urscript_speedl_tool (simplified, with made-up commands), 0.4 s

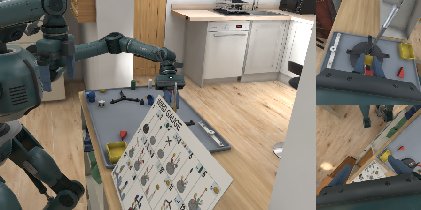R -265 310 828, 0 100 0, 28 0 96, 110. L 78 489 1075, 15 74 -66, -97 0 -23, 23. Base. Camera 1450, 2 41 91, 100 -4 0

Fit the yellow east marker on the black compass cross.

right: speedl(in_tool([0.000, 0.000, 0.000, 0.00, 0.00, 0.00]), a=5)
right: rq_move(0)
left: speedl(in_tool([0.031, -0.149, 0.045, 0.14, 0.00, -0.15]), a=5)
left: rq_move(254)
set_base([0.000, 0.000, 0.000])
